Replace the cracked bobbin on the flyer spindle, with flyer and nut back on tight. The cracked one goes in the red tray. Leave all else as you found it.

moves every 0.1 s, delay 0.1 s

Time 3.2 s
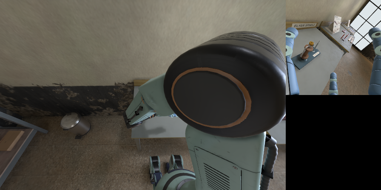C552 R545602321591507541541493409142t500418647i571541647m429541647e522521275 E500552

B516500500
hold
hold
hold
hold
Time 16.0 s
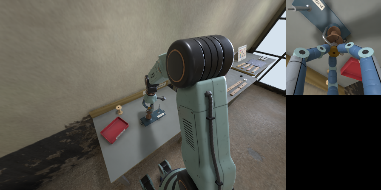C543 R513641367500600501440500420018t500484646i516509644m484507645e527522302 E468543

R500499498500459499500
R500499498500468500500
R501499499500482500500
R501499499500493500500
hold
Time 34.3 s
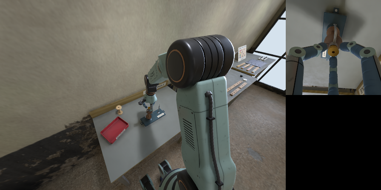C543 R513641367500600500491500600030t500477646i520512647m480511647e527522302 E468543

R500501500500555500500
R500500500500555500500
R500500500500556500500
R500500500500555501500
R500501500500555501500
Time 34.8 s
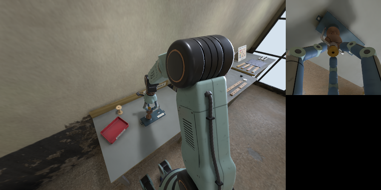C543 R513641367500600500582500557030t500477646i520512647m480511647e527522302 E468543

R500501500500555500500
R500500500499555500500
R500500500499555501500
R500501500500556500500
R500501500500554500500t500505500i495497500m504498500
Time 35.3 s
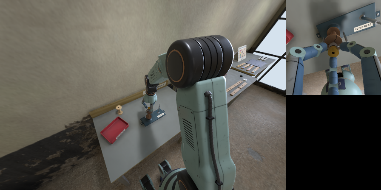C543 R513641367500600500591500459030t500477646i520512647m480511647e527522303 E468543

R500500500500547500500
R500500500500535500500i495497500m504498500
R500500500500519500500t500505500i495497499m504498500
R500500500500507500500t500501500i499499499m501499500
Rt500508496i489494494m510493494
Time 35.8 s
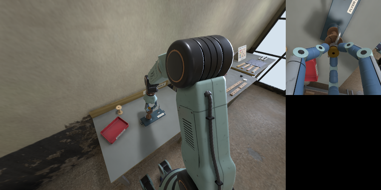C543 R513641367500600500540500408021t500482647i516509647m484510647e527522303 E468543

Rt500515492i479489488m519488488
R500500500500498500500t500521488i473485482m526484482
R500500500500486500500m525485483
R500500500500472500500t500519489
R500499500500458500500
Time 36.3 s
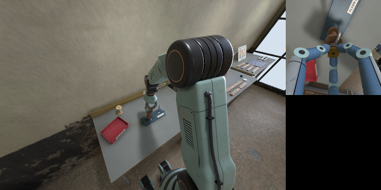C543 R513642367500600500546500411017t500484646i514508646m485508646e527523303 E468543

R500499500500450500500i476485483
R500500500500446500500
R500500499501446500500
R500499499501444500500
R500499500500445499500
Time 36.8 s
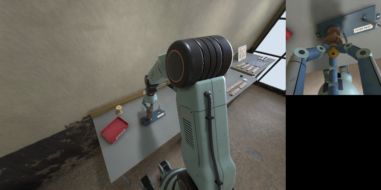C543 R513642367500600500599500483017t500484646i514508646m485508646e527523303 E468543

R500500500500445499500
R501500500500444500500
R501499500500445500500
R501500500501445500500
R501500500501444500500
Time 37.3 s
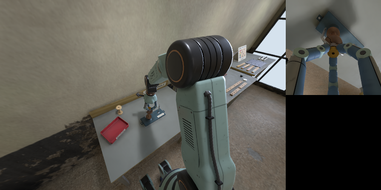C543 R513641367500600500565500576017t500483646i514508646m485508646e527523303 E468543

R501499500500445499500
R501500500500445499500
R501500500500444500500
R501500500500444500500
R501500501500445499500
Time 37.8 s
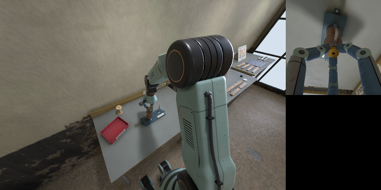C543 R513641367500600500466500594017t500484646i514508646m485508646e527522303 E468543

R500500501501446499500
R500500501501444500500
R501500501500445500500m525487483
R500500501500446499500
R500500501501445499500
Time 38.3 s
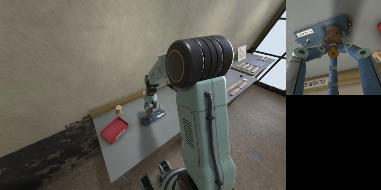C543 R513642367500600500402500518017t500484645i514508646m485508646e527523303 E468543

R500500501501445500500
R500500501500444500500
R500500501500445500500
R500500500501445500500
R500500500501445500500
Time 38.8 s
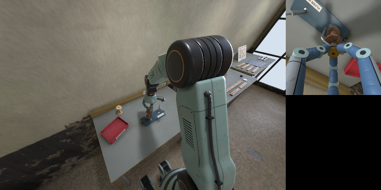C543 R513641367500600500433499425017t500484645i514508646m485509646e527523303 E468543

R500500500500454499500
R500500500500465499500
R500500500500479500500
hold
hold
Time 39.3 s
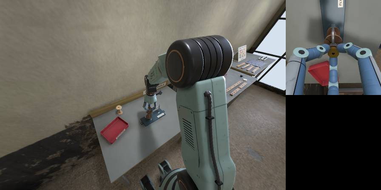C543 R513641367500600500502500400017t500484645i514508646m485509646e527523303 E468543

hold
Rt500510496i487492493m513493493
Rt500501500i499500500m501500500
Rt500498500i502501500m498501500
Rt500496500i503502500m497502500
Rt500497499
hold
Rt500499500i502501500
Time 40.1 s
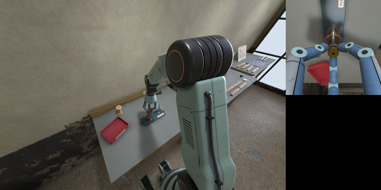C543 R513641367500600500503500400025t500480646i517510646m482510646e527523303 E468543

Rt500499501i502501500m499501500
R500500500500507500500t500498501i502501500
R500500500500521500500m499501500
R500500500500535500500
R500500500500546500500
R500500500500552500500
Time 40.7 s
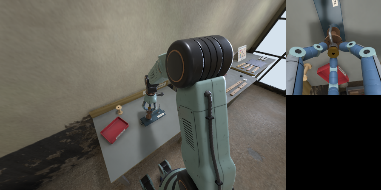C543 R513641367500600500473500404029t500477646i519511646m481512646e527523303 E468543

R500500500500556500500
R500500500500555501500
R500500500500556501500
R500500500499555500500
R500500500499555500500
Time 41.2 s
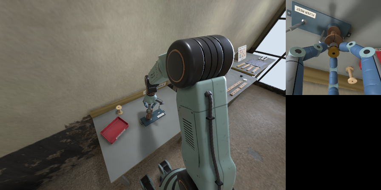C543 R513641367500600501404500472029t500477646i519511646m481512646e527522303 E468543

R500500500500556501500
R500500500500555501500
R500500500499555500500
R500500500499556500500
R500500500500556500500
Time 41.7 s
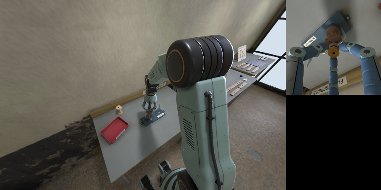C543 R513641367500600500427500568029t500477646i519511646m481512646e527523303 E468543

R500500500500555501500
R500500500500555501500
R500500500500555500500
R500500500500554500500
R500500500500556501500
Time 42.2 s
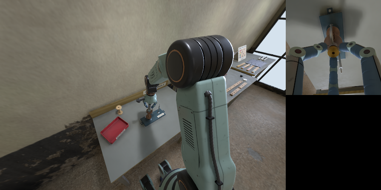C543 R513641367500600500522500598029t500477646i519511646m481512646e527522303 E468543

R500500500500555501500
R500500500499556501500
R500500500499556500500
R500500500500554500500
R500500500500554500500
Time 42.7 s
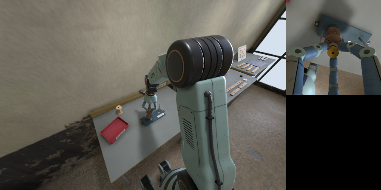C543 R513641367500600500596500529029t500477646i519511646m481512646e527523303 E468543

R500500500500554500500
R500500500500555500500
R500500500500555501500
R500500500500550501500t500505500i496498500m503498500
R500500500500542500500
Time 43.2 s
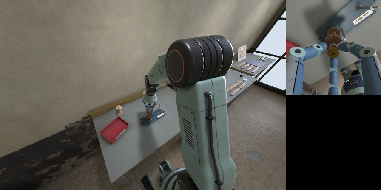C543 R513641367500600500574500433029t500477646i519511646m481512646e527522303 E468543

R500500500499528500500i496498500
R500500500500512500500t500505500i496498500m503498500
R500500500t500499500i498499500m503498500
R500500500500500500500t500504498i495497498m504497498
Rt500511494i486492492m513492492
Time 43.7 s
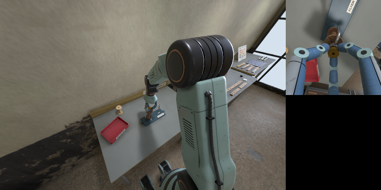C543 R513641367500600500538500408021t500482647i516509647m483510647e527522303 E468543

R500500500500492500500t500518491i478488486m521487487
R500500500500479500500t500519490i477487484m522486485
R500499500500465500500i478487485m521487486
R500499500500453500500i479487486
R499499500501447500500m522489486
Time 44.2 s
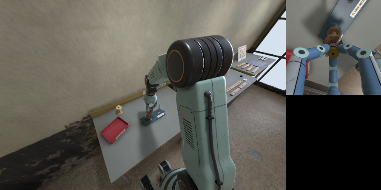C543 R513642367500600500564500423017t500483646i513509645m484508645e527523303 E468543

R500499499501445499500
R500499499500445499500
R500499499500445500500
R500499499500445500500
R500499499500445500500i480486486m522490486
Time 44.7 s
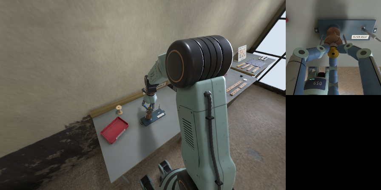C543 R513642367500600500599500514017t500484646i513509645m485508645e527523303 E468543

R500499500500445499500
R501498500501445499500
R501498500501444500500
R501499500500446500500
R501498500500444500500
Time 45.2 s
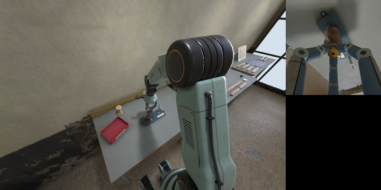C543 R513641367500600500538500592017t500484646i514508646m485509645e527522303 E468543

R500498500500445499500
R500498500501444499500
R501498500501445500500
R501498501500444500500
R500498501500444499500
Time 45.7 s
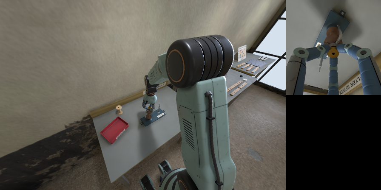C543 R513641367500600500439500580017t500484646i514508646m485509645e527522302 E468543

R500498501501446500500
R500498500501446500500
R500498500501445499500
R500498501500445499500
R500498501500444500500
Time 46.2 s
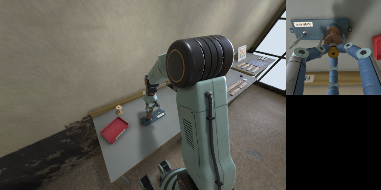C543 R513641367500600500401500489017t500484646i514508646m485509645e527522302 E468543

R500498500500445500500
R500498500501444500500
R500498500501445500500
R500498500501449500500
R500498500500458500500
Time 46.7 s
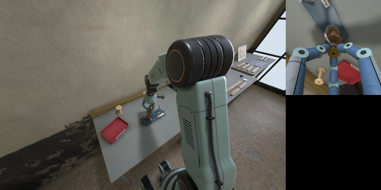C543 R513641367500600500460500408017t500484646i514508646m485509645e527522303 E468543

R500498500500472500500
R500498500500488500500
hold
Rt500517491m521488487
R500498500500500500500
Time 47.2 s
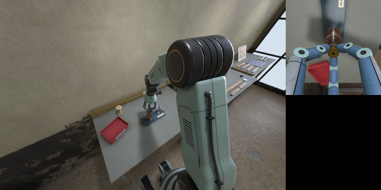C543 R513641367500600500503500400018t500484646i514508646m485509645e527522303 E468543

Rt500509496i489493494m511494494
Rt500501500i499500500m501500500
Rt500498500i502501500m498501500
Rt500497500i503501500m497502500
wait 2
Rt500498500i502501500
Rt500498500
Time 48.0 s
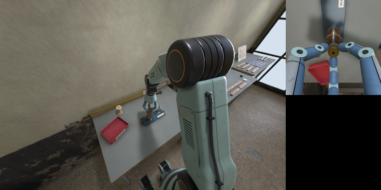C543 R513641367500600500502500400025t500480646i517510646m482511646e527522303 E468543

R500500500500507500500t500498500i502501500m499500500
R500500500500521500500t500498500
R500500500500535500500m499500501
R500500500500546500500
R500500500500553500500
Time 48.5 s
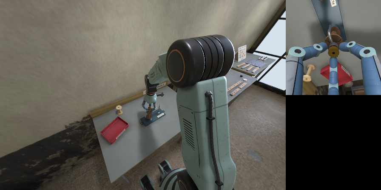C543 R513641367500600500465500406029t500477646i519511646m481511646e527522302 E468543

R500500499499555500500
R500500499499556501500
R500501500500556501500
R500501501500555500500
R500500500499554500500
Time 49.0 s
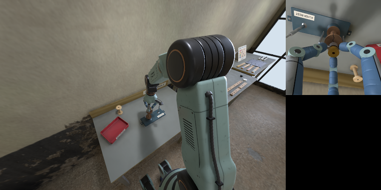C543 R513641367500600500401500483029t500477646i520511646m480511647e527522302 E468543

R500500500499554500500
R500500500500554500500
R500500500500556501500
R500500500500555501500
R500500500500555500500
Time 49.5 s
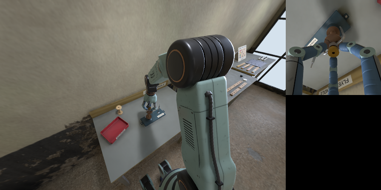C543 R513641367500600500435500576029t500477646i520511646m480511647e527522302 E468543

R500501500499555500500
R500501500499555501500
R500500500500556501500
R500500500500556500500
R500500500500556500500
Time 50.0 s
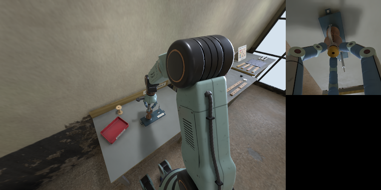C543 R513641367500600500532500595029t500477646i520511646m480511647e527522303 E468543

R500500500500555500500
R500500500500555500500
R500500500500555501500
R500500500500554501500
R500500500499554500500
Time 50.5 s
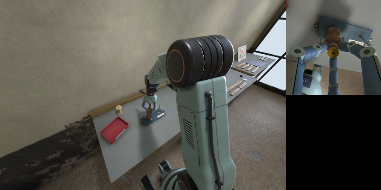C543 R513641367500600500598500519029t500477646i520511646m480511647e527522303 E468543

R500501500499555500500
R500501500500555500500
R500500500500555500500
R500500500500550501500t500504501i496498501m505497500
R500500500500542501500
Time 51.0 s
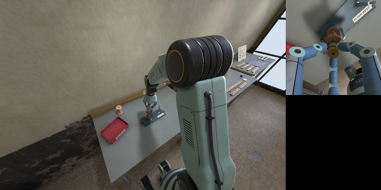C543 R513641367500600500568500426029t500477646i519511646m480511647e527523303 E468543

R500500500500528500500t500504500i496498500
R500500500500512500500t500506500i495497500m501499500
R500500500500503500500i494497499
Rt500504498i494497497m506495497
Rt500510494i486492491m516490491
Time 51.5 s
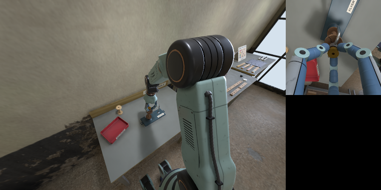C543 R513641367500600500539500408021t500482648i515509648m483511647e527522303 E468543

R499500500500492500500t500514492i482490488m520488488
R499500500500479500500i483491490m518488489
R499499500500465499500t500513494m517489490
R500499500500453499500t500513493i483490489m518489489
R500499500500447500500m519490489
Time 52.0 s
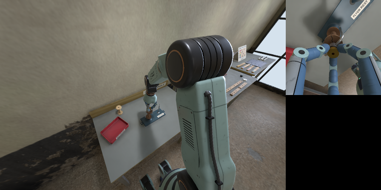C543 R513642367500600500571500430018t500483646i514509646m485508646e527523303 E468543

R500499500501446500500t500515492i481488488m521489487
R499499500501445500500t500517491i479487486m524488485
R499498499500446500500t500518490i478486485m525487484
R500498499500445500500t500518491
R500498500500444500500
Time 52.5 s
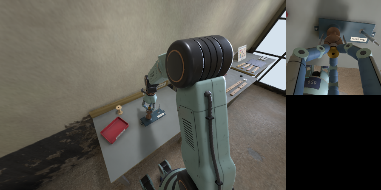C543 R513642367500600500597500525017t500483646i514509646m485509646e527523303 E468543

R500498500500446500500
R500498500501446500500
R500498500501445500500
R500498499501444499500
R500498500500444499500
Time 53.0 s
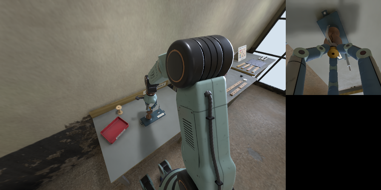C543 R513641367500600500529500596017t500483646i514508646m485508646e527522303 E468543

R500498500500444500500
R500498500500445500500
R500498500501443500500
R500498500501444500500i479486485m525488484
R500497500500445499500
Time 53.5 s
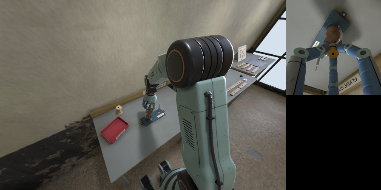C543 R512641367500600500432500573017t500483646i514508646m485508646e527522303 E468543

R500497500500444499500
R500497500500444500500
R500497500501445500500
R500497500501445500500
R500497500501445500500
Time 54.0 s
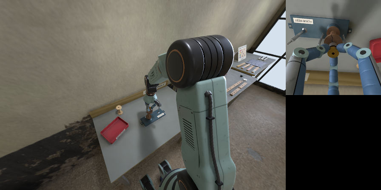C543 R513641367500600500402500478017t500483646i514508646m486509646e527522302 E468543

R500497500500445500500
R500497500500445499500
R500497500501445499500
R500497500501450500500
R500497500500458500500
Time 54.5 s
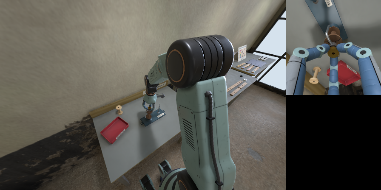C543 R513641367500600500469500405017t500483646i515508646m486509646e527522302 E468543

R500497500500472500500
R500497500500488500500
hold
hold
R500500500i477487485m523486485
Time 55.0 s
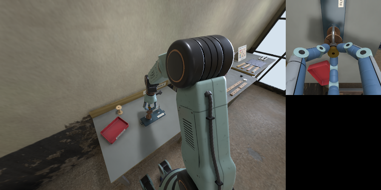C543 R513641367500600500502500400017t500483646i515508646m486509646e527522302 E468543

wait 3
Rt500515492i480489488m520488488
Rt500507497i491495496m509495496
Rt500499500i501500500m499500500
Rt500497500i502501500m498501500
Rt500496500i504502500m497502500
hold
hold
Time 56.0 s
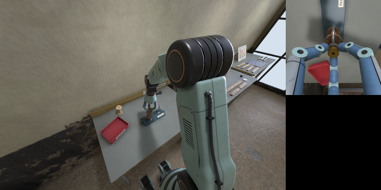C543 R513641367500600500502500400023t500480646i517509647m484511647e527522303 E468543

Rt500499500m498501500
Rt500499500i501501500m498500500
R500499500500511500500t500499500
R500497500500525500500
R500498500500539500500t500499500
R500499500500549500500
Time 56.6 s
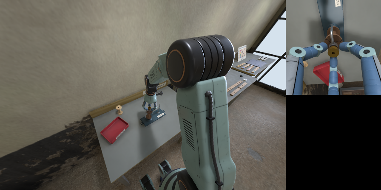C543 R513641367500600500484500401029t500478646i520511647m481511647e527522302 E468543

R500500500500555501500
R500500500500555501500
R500500500499554500500
R500500500499555500500
R500501500500555500500
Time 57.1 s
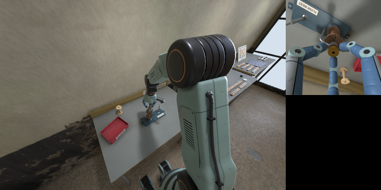C543 R513640367500600500409500459030t500477646i520511647m481511647e527522302 E468543

R500501500500556501500
R500500500500555501500
R500500500499555500500
R500500500499556500500
R500500500500555501500
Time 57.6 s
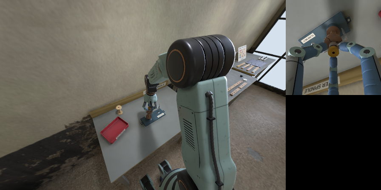C543 R513641367500600500419500558030t500477646i520511647m481511647e527522302 E468543

R500500500500555501500
R500500500500555500500
R500500500499555500500
R500500500500555501500
R500501500500556501500
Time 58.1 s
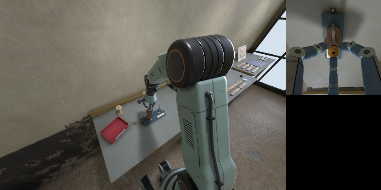C543 R513641367500600500508500600030t500477646i520511647m481511647e527522302 E468543

R500500500500556500500
R500500500499555500500
R500500500500555501500
R500501500500555500500
R500500500500555500500
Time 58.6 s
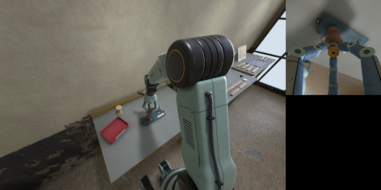C543 R513641367500600500590500543030t500477646i520511647m481511647e527522302 E468543

R500500500500555500500
R500500500500556501500
R500500500500555501500
R500500500499555500500t500503500i497498500m504498500
R500501500499548500500t500504500i495498500m505497500
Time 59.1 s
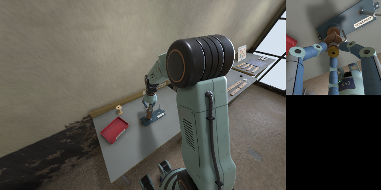C543 R513641367500600500583500444030t500477646i520511647m481511647e527522302 E468543

R500501500500538500500t500504500i495498500
R500500500500523500500t500504500i495497500m505497500
Rt500504500i499500499m501499499
R500500500500501500500t500505498i492496496m508494496
Rt500512494i483491490m517489490
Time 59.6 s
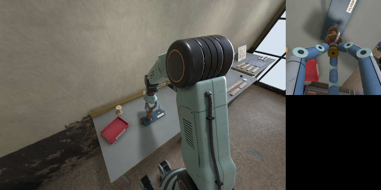C543 R513641367500600500539500408021t500481647i516509647m485510648e527522303 E468543

R500500500500499500500t500518490i475486484m525485483
R500500500500489500500t500518490
R500499500500475500500
R500499500501461500500i477487485
R500499500501451500500
